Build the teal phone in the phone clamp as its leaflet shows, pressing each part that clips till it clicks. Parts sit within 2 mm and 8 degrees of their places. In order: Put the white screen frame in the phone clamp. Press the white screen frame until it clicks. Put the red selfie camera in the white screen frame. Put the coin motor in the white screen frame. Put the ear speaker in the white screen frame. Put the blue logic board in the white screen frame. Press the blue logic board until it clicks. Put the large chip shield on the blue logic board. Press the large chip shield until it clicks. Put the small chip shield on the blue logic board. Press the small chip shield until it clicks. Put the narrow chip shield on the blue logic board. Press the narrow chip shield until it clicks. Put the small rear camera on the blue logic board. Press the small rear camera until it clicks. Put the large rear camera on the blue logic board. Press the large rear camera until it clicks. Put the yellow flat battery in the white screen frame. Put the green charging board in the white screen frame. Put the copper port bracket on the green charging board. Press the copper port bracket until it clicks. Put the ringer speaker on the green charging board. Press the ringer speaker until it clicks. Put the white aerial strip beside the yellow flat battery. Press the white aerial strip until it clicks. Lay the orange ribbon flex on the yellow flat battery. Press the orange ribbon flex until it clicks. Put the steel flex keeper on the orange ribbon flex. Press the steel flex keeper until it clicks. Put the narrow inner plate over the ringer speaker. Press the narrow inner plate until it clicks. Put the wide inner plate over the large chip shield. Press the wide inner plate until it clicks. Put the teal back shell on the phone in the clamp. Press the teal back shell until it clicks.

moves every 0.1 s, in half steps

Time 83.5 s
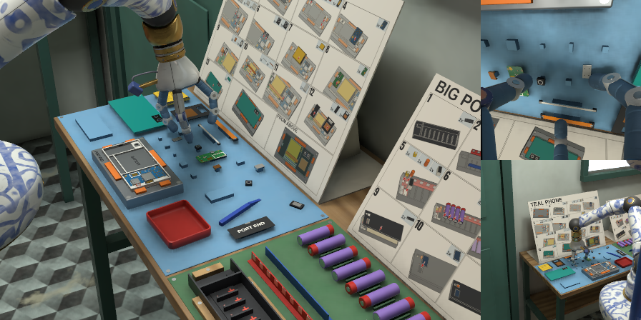C532 R478668550523597487502513599076t500454646i540523647m460523647e447573487

hold
hold
hold
R500502500502500502500t500505496i495497495m505497496
R498502502503498506500t500510492i490495489m510494490
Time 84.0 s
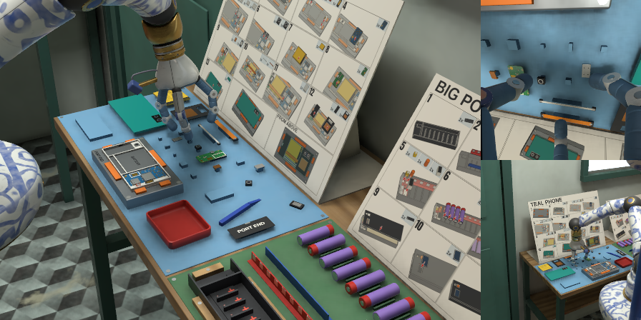C532 R477668550522597487502513599075t500454646i540523647m460523647e447572487

R494502503505498509500t500512488i489494487m511494487
R491502505505498509500t500512490i490494491m510494490
R491502505505498509500t500508494i490495496m509495495
R491500505505496511500i491495499m509495499
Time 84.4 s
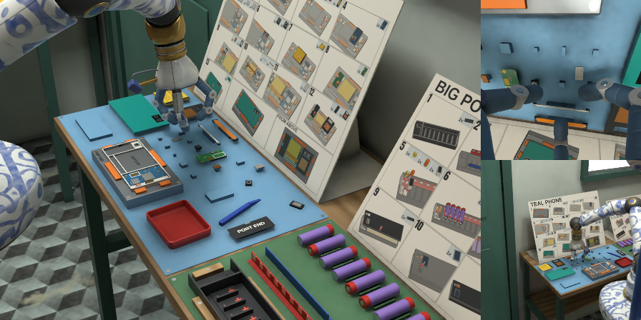C532 R476669551516598491500509600042t500471633i525514633m475515633e448574485

R491500505505496511500t500502500m509494500
R491500505505498509500t500503500i495497500m505497500
R491500507505498509500t500506500i496497500m504498500
R491500505505498511500t500506500
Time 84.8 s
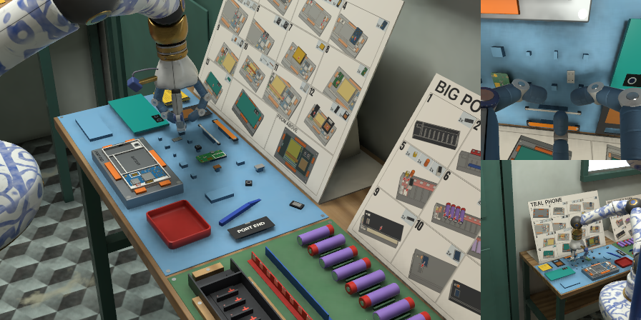C532 R473669553509599495497505600027t500475633i517510633m483510633e449576483

R491500505505498511500t500505500
R491504505505498509500t500504500
R494522503505498509500t500501499i497499498m503498498
R496538502505498507500t500504497i493496495m507496495
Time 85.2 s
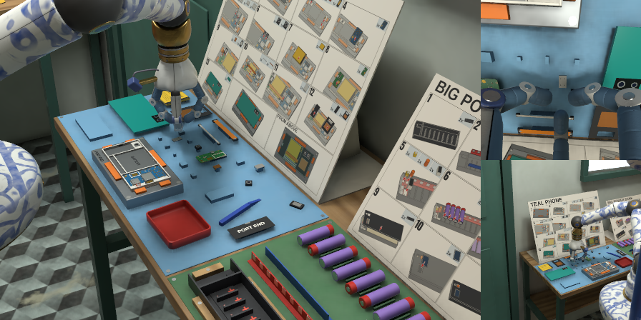C532 R471671554502600499495501600020t500481633i515509633m485509633e451579481

R498528502t500502500i500501500m499500500
Rt500501501i502501502
Rm496502502
Ri502501501
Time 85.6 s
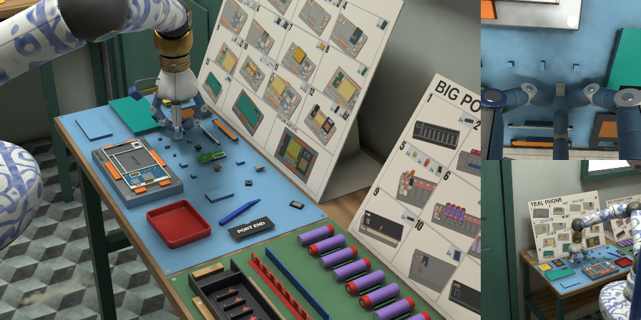C532 R471675554501600500495500600019t500482633i515508633m485509632e452582481

R502500498
R502508498500500502500
R500516498
R500516500498502500500
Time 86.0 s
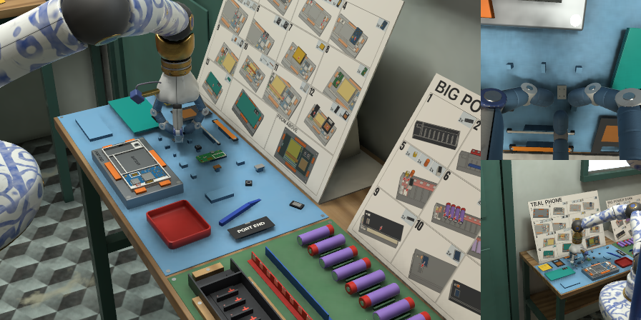C532 R471677554500600500495500600020t500482633i516509633m484509632e453583481

R500512500
R500510500500500500500
R500506500
R500502500
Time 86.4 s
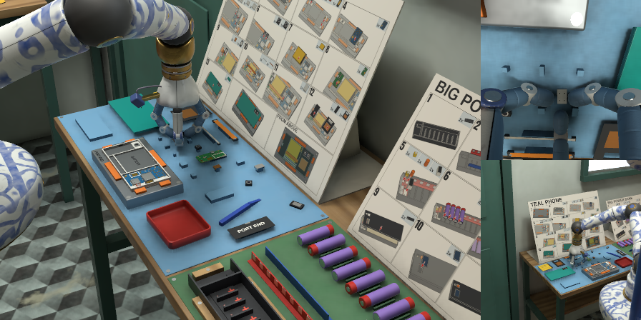C532 R471679554500600500495500600020t500482633i516509633m484509632e453584482

hold
Rt500505500i496497500m504498500
hold
Rt500505500i495497500m504498500
Rt500504500i495498500m504498500
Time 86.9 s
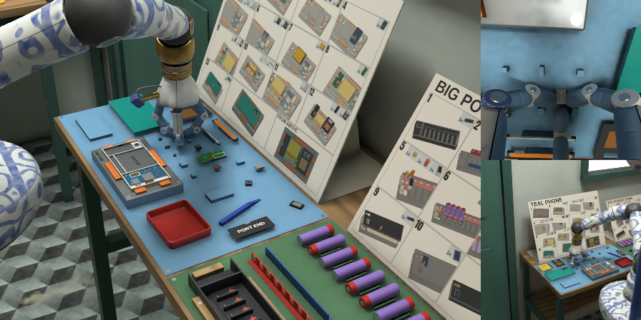C532 R471679554500600500495500600012t500486633i513507633m488507632e453584482

Rt500499499i499500499m504498500
Rt500499499m504498500
Rm504497500
Rm504497500
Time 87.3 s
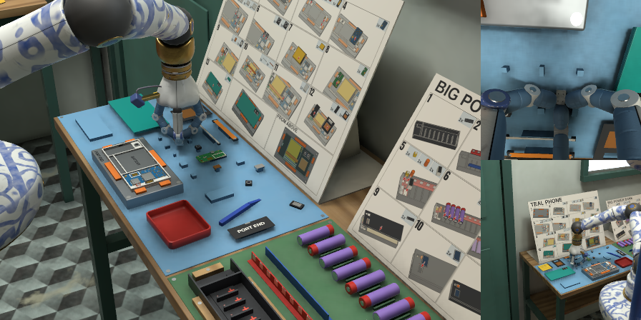C532 R471679554500600500495500600009t500486633i512507633m492505633e453584482

Rm504497500
Rt500502499i498498499m501499498
hold
Rm500500499
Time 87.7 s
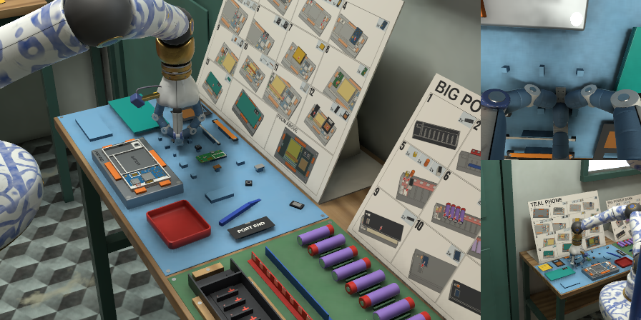C532 R471679554500600500495500600007t500486633i512507633m494503632e453584482

Rt500502499
hold
hold
R500492500
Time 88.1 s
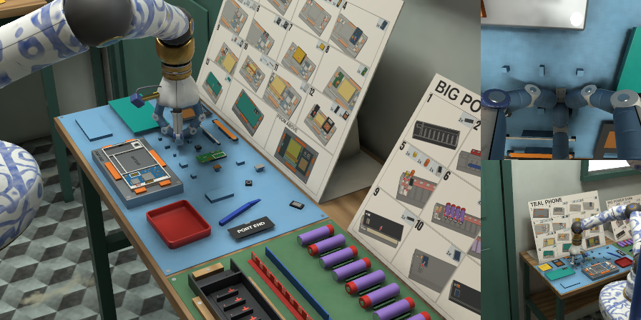C532 R471679554500600500495500600007t500486633i512507633m494503632e453584482

R498480498
R494460481
R490448461
R482462436500502500500
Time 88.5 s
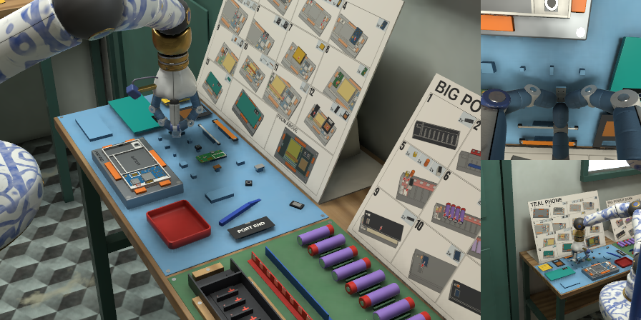C532 R470671550500600500495500600007t500486633i512507633m494503632e450579477

R478482415
R475494405500502502500
R475500405
R475504407
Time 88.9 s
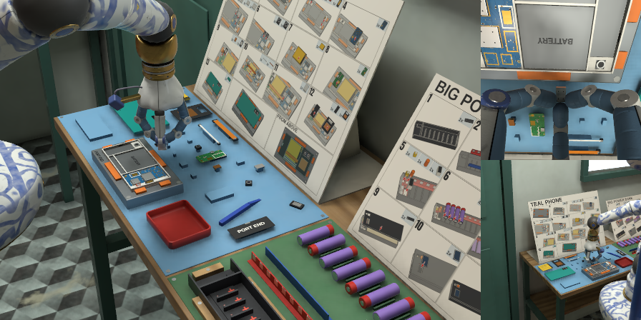C532 R465669530500600500497500600007t500486633i512507633m494503632e442572460

R477506413
R483502432500502502500
R489498455
R494496477
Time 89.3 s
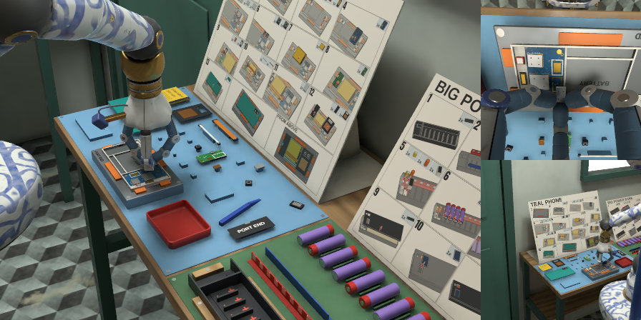C532 R461669515500600501498499600007t500486633i512507633m494503632e434569448

R499498494498500500500
R500500500
hold
R498502500
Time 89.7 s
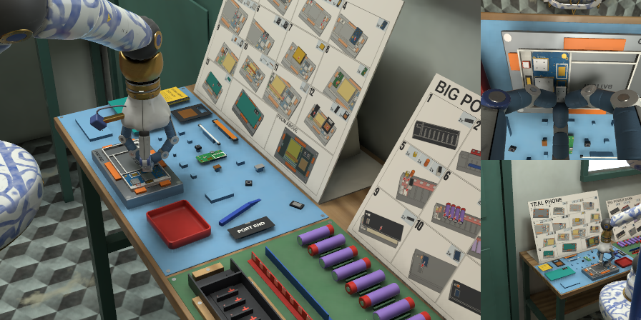C532 R461669514500600500498500600007t500486633i512507633m494503632e433568448

R498508500
R500512500
R500510502
R500508502
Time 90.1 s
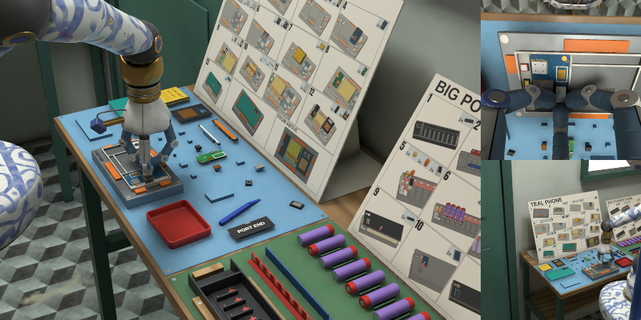C532 R461671514500600500498500600007t500486633i512507633m494503632e434569449

hold
R500502500t500501500
Ri499499500
Rt500499500i501500500m499500500
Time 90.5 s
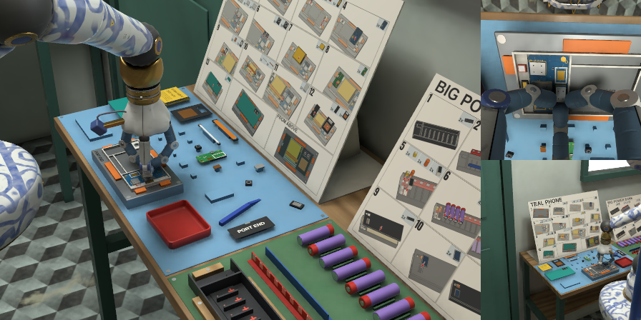C532 R461672514500600500498500600007t500486633i512507633m494503632e434570449

Rt500498500i502501500m499501500
Rt500497500m498501500
Rt500496500i504502500m491505501
Rt500498500i503501500m491505501
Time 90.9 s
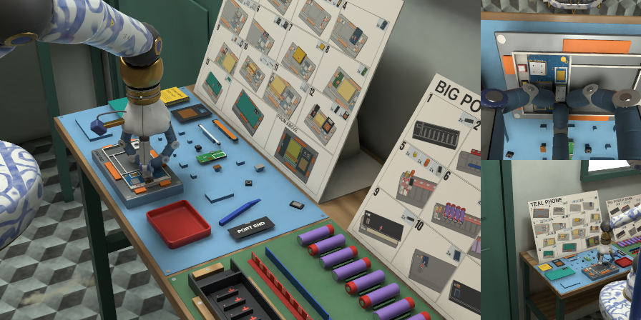C532 R461672514500600500498500600012t500483633i514508633m492504632e434570449

hold
hold
Rm499501500
Rm499501500
R500496500
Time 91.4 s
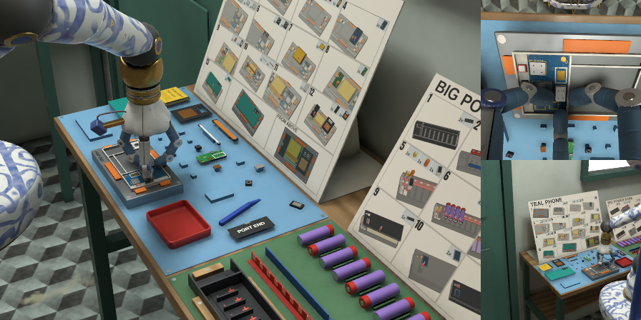C532 R461672514500600500498500600019t500482633i516509633m485508632e434570449

R500492500
R500486500
R500482500
R500488500
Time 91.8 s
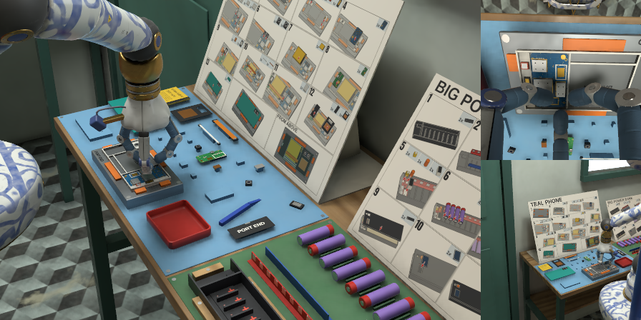C532 R461669514500600500498500600020t500482633i516509633m484509632e433568448

hold
hold
R496504498500510500500t500503499i497498499m502499500
R492510495500518500500t500506499i495497499m504498500
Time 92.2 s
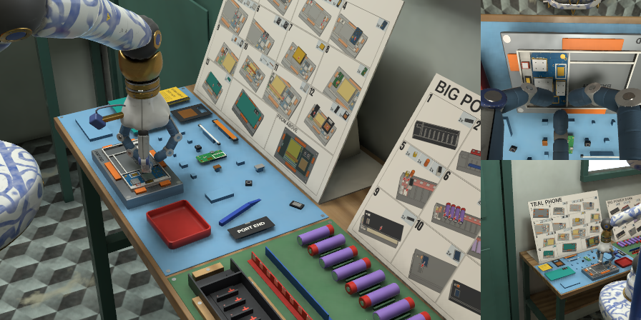C532 R460669514500600500501500600019t500483633i515509633m485509632e433568448

R492510495500520500500t500505500m504498500
R494508497500518500500t500504500i496498500m504498500
R496506498500512500500t500499500i499500500m501500500
R498504498500506500500t500504497i493496496m507496496
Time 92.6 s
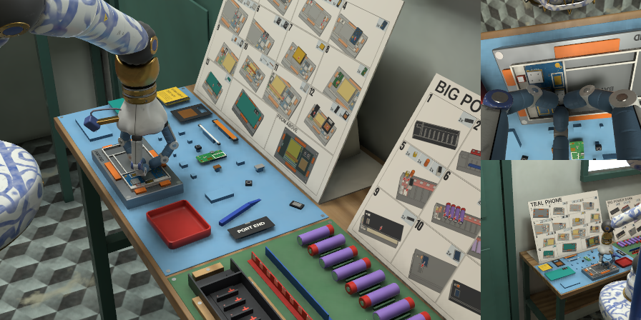C532 R459671513500600500513500599009t500488632i510506632m489507633e432567449

R498508498500504500500t500502500i498499500m502499500
R498512500t500504498i495497497m505497497
R500514500t500509494i489494491m511493491
R500516500t500499501i500500501m500500501
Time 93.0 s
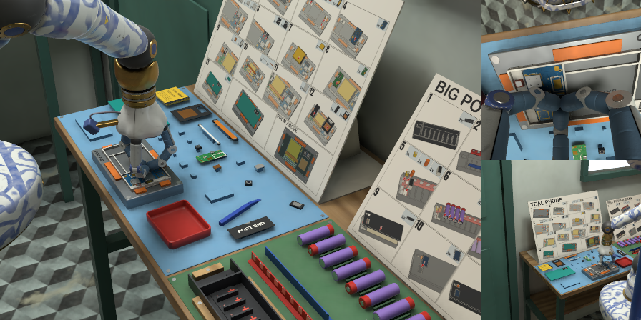C532 R459673513500600500515500599000t500492630i507503629m493504630e433567450

Rt500501500i497499499m503499499
Rt500503499i494497497m506497497
Rt500505498i492496495m508496495
Ri491495495m509496495
hold
R500498500
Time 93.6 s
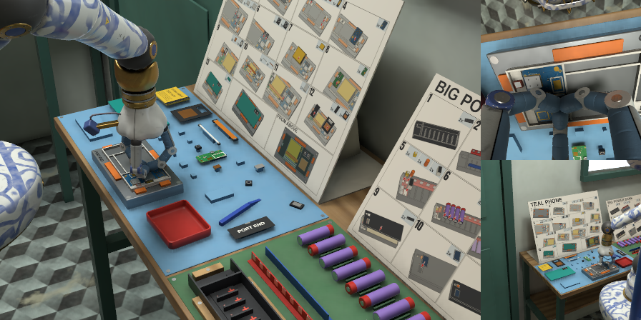C532 R459673513500600500515500599000t500492629i506503629m494503629e433567450

R500486500i492496495m508496495
R498478500t500502499i495498497m505498497
R500476502t500498501i501501500m499501500
R514486518500496500500t500493502i507505502m493505502
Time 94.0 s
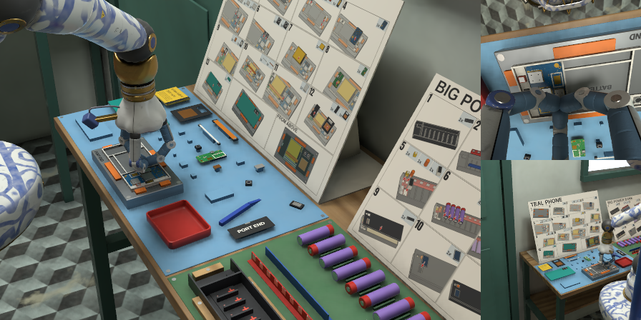C532 R459669513500600500515500599000t500491631i506503630m493503630e431566449

R530498537500492500500t500493502i508505503m493505502
R550500563500490500500
R566496581500488500500i503502501
R570500587500488500500
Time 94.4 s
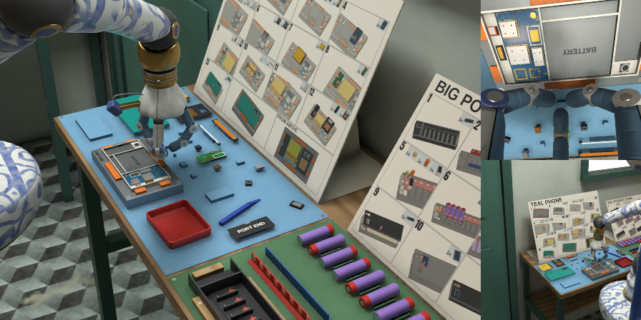C532 R467669524500600500509500600014t500485632i513507632m487507632e441572459

R566506583500488498500
R552516566500490498500
R534524544500492498500
R518518522
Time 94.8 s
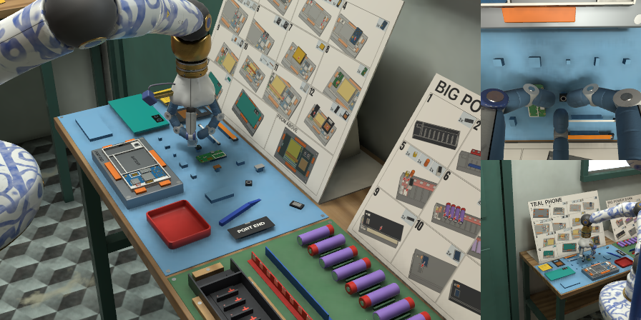C532 R481672541499600499500501600015t500484633i514508633m486508632e450581472

hold
hold
hold
R500508500502500498500
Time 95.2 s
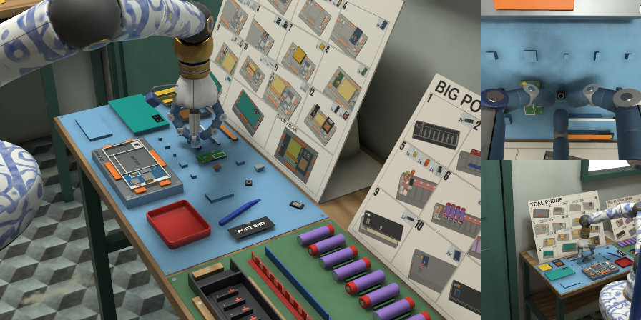C532 R481673542500600499500501600015t500484633i514508633m486508632e451581473

R500516500
R500516500
R500512500
R500510500
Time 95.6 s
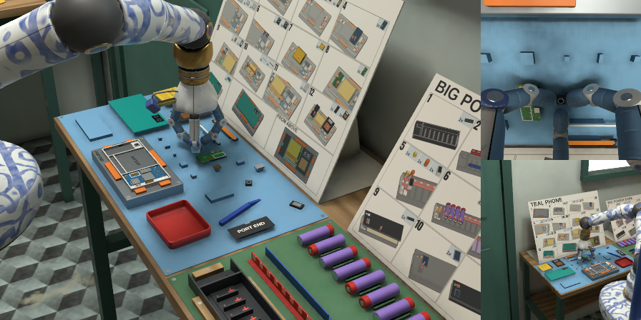C532 R481676542500600500500500600015t500484633i514508633m486508632e452582472

R500506500
R500502500
Rt500503500i498499500m502499500
Rt500505500i496498500m504498500
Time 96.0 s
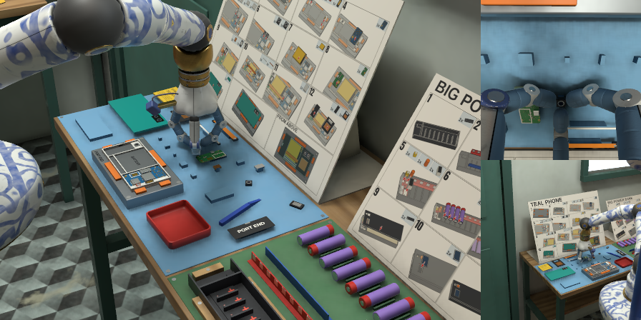C532 R481677542500600500500500600013t500486633i513508633m487507632e452583472

R500500500t500505500i496498500m504498500
Rt500505500i496497500m504498500
Rt500502500i498499500m502499500
Rt500502498i497498497m503498497
Rt500503497i495497496m505497496
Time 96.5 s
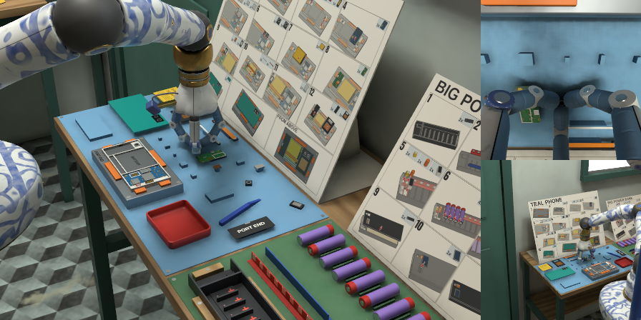C532 R481677542500600500500500600008t500489633i511506633m489506633e452583472

hold
hold
R500494500
R498482496
R490466483
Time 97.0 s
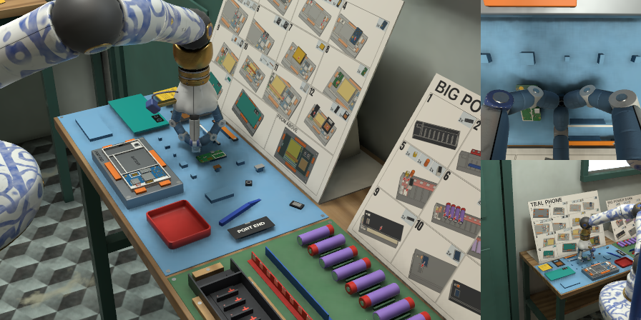C532 R481675541500600500500500600008t500489633i511506633m489506633e451582472

R476456463
R460468438
R448486418
R445498412
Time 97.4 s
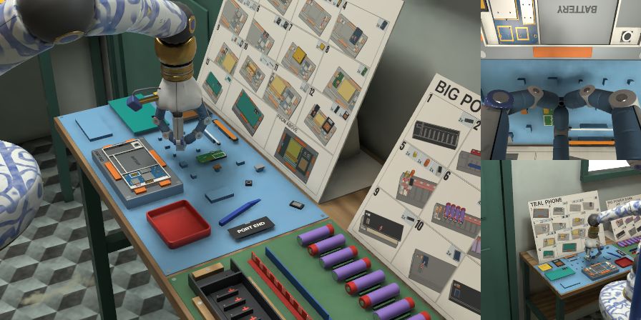C532 R473669529501600500500500600008t500489633i511506633m490506633e443573460

R448502414
R459502433500500502500
R472498457
R486498478
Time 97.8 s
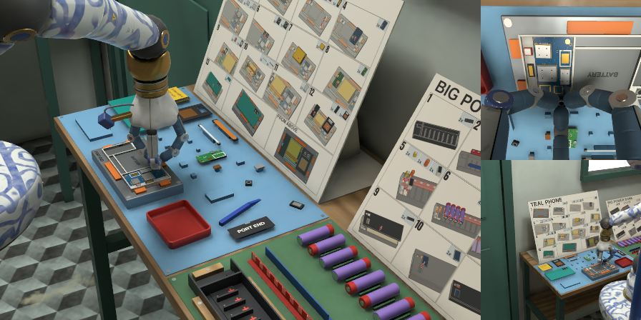C532 R464669514501600501500499600008t500489633i511506633m490506633e433568449

hold
hold
R500500500
hold
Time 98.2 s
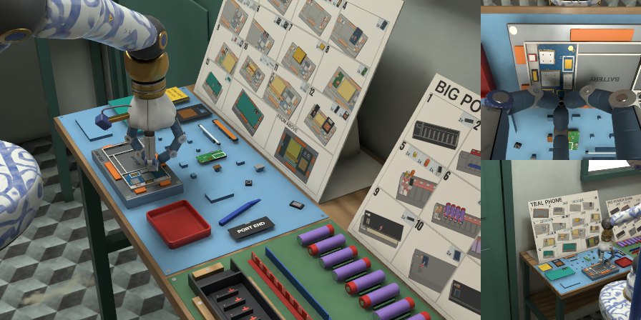C532 R464669513500600500500500600008t500489633i511506633m490506633e433568448

R500508500
R500516500
R500514500
R500508500
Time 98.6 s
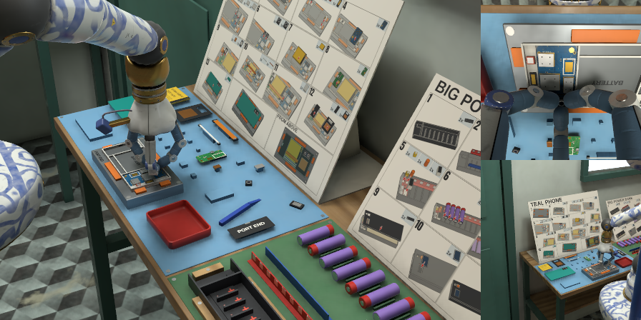C532 R464671513500600500500500600008t500489633i511506633m490506633e434569448

hold
R500502500t500502498i496498497m504498497
Rt500501499i499499499m501499499
Rt500499500i501500500m499500500
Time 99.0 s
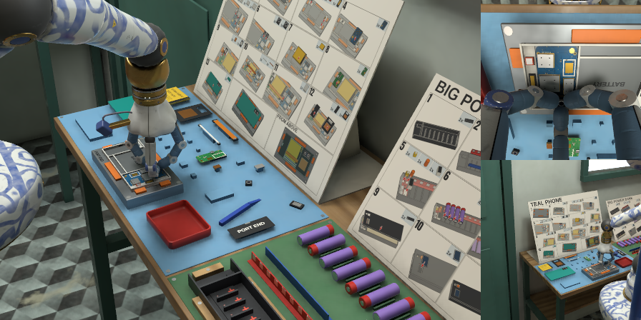C532 R464672513500600500500500600008t500488633i511506633m489506633e434570448

Rt500499500i501501500m499501500
Rt500498500i502501500m498501500
Rt500496500i503502500m497502500
hold
hold
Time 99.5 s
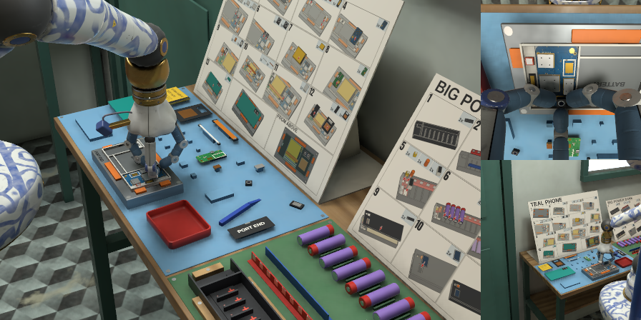C532 R464672513500600500500500600016t500484633i514508633m486508633e434570448

hold
R500496500
R500492500
R500486500
R500482500
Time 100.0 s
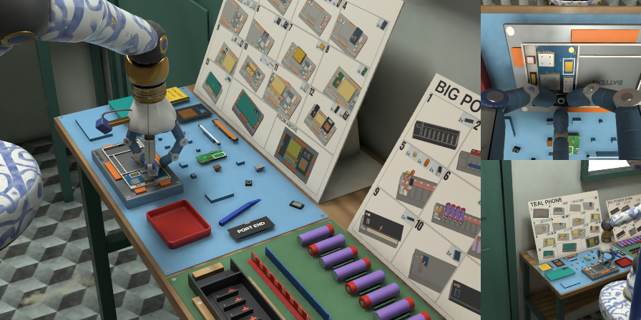C532 R464670513500600500500500600016t500484633i514508633m486508633e433569448

R500488500
hold
hold
R500504500500500502500t500503500i497498500m503498500
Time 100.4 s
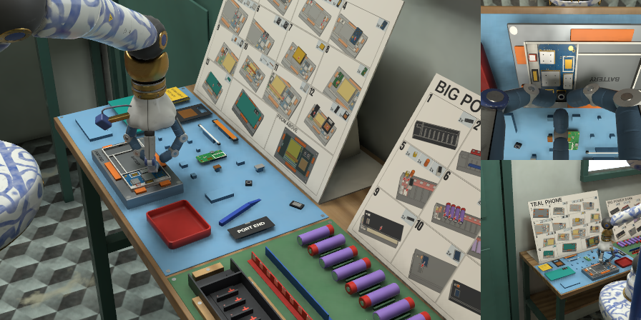C532 R464669513500600500500500600016t500484633i514508633m486508633e433568448

R502508502t500506500i495497500m504497500
R502508502m505497500
R502506500t500502499i497498498m504498498
R500504500t500507495i490494493m510494493
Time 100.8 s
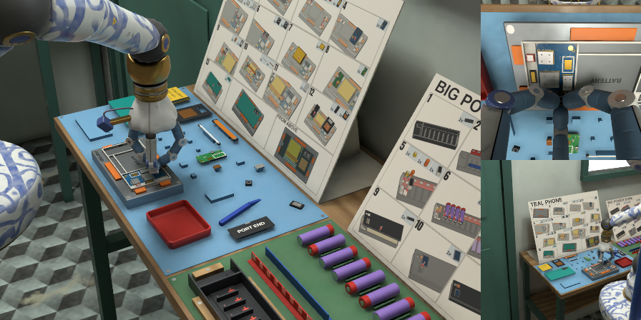C532 R464670514499600500500500600005t500490633i510505633m491505633e434569449

R500504500t500501500i499500500m501500500
R502508500i501501502
R502510500
R500512502
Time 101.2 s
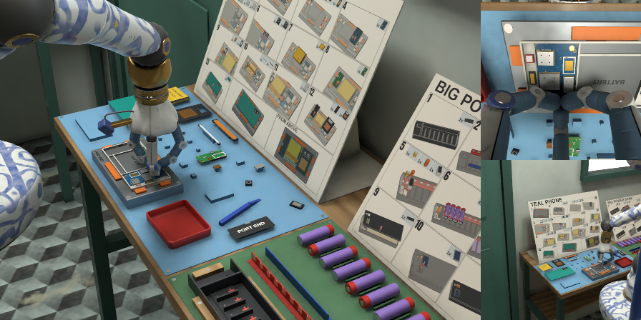C532 R464672514499600500500500600002t500491632i508505632m492505632e435570449

R500514500t500499501
R500514500m499501501
Rt500498502i501501502
Rm498501502
Ri501501502m499501502
R500510500t500501500i498499499m502499499
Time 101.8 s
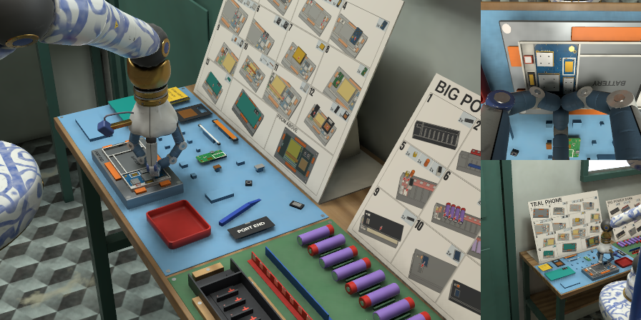C532 R464672514500600500500500600002t500491631i508505631m492504631e435570449

R500500500t500503499i495497497m505497497
R500488500t500504498i493496496m506496496
R500478502t500502499i496498498m503498498
R502476500t500498500i501501500m499502500
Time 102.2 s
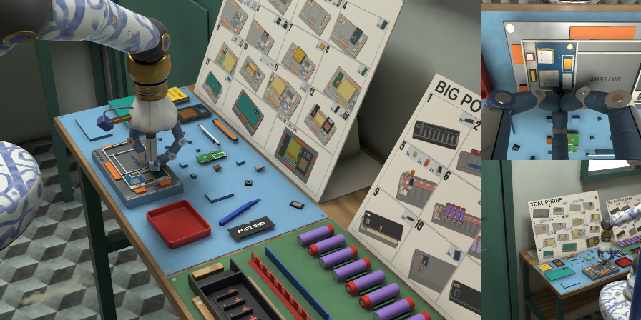C532 R464669514500600500500500600000t500492631i507504631m493503631e434569449

R520488498t500491502i507505502m493505502
R542498498i508505502m492505502
R569500497
R591496495498502500500m497502501
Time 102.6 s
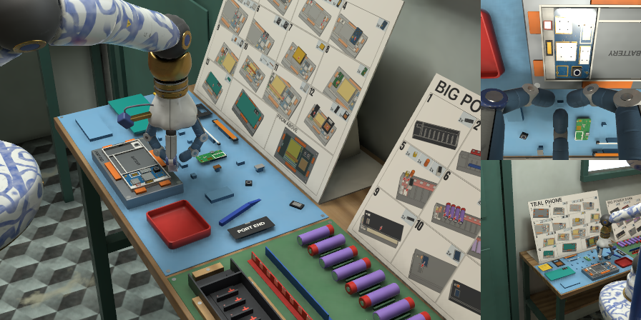C532 R476668513499600500500500600017t500483633i514508633m486508633e437572449

R603496494
R603500496
R601504496
R595508496500500498500
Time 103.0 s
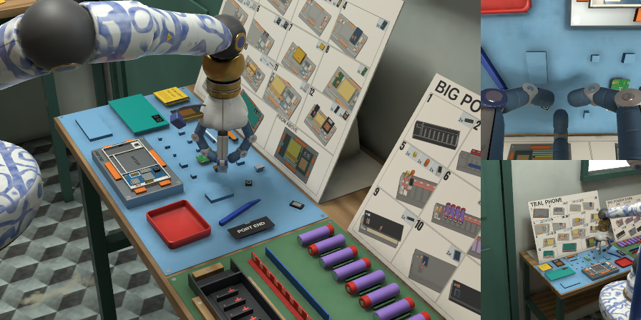C532 R498668513498600500501500600018t500483633i515509633m485508633e446581455

R573526495
R546540499
R524530498
R508510501
